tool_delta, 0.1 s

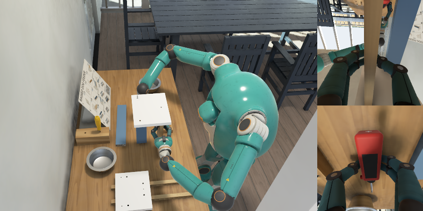R -60 1257 1276, -1 98 18, -100 0 -7, 35, tips 0 -26 145, 12 26 146, -12 26 146. L 48 1051 965, -12 -1 99, -99 0 -12, 11, tips 0 15 145, 12 -14 146, -12 -13 146. Base. Camera 1283, 2 68 73, 100 -4 0

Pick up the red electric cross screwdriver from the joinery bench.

R500500499500500500485t500538480i500469488m500469488 L499500500500500500489t500467481i500532481m500530482 B500500500
